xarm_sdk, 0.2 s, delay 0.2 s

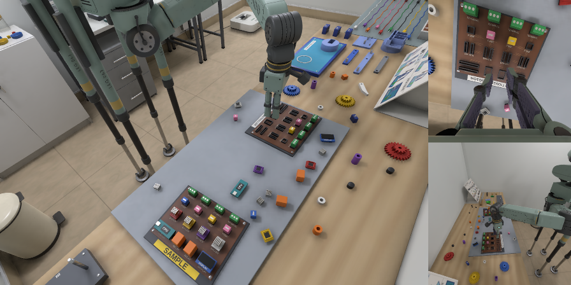R 698 82 78, 0 0 -100, 20 -98 0, 27. Base. Camera 931 -441 570, -47 47 -75, 78 61 -10
arm.set_servo_cartesian([697.9, 82.3, 77.9, 179.9, -0.2, 11.3])
arm.set_gripper_position(192)
base.move(0.0, 0.0, 0.0)

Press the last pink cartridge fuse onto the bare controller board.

arm.set_servo_cartesian([612.9, 44.8, 77.1, 179.9, 0.3, 27.7])
